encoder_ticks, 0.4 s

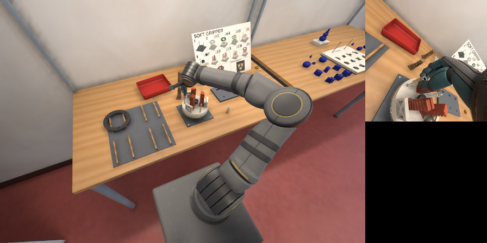R joints 78 49 88 111 -84 51 56, 524 -92 144, 0 -3 -100, 97 -25 0, 8, tips 13 29 105, 20 50 105, 6 49 105. Torso joints 523. Base. Camera 8 130 662, 55 -22 -80, -38 -93 0
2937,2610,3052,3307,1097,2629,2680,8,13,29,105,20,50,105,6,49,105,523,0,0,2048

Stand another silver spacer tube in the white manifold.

2913,2622,2989,3335,1030,2585,2741,0,13,40,102,19,45,104,5,42,102,523,0,0,2048
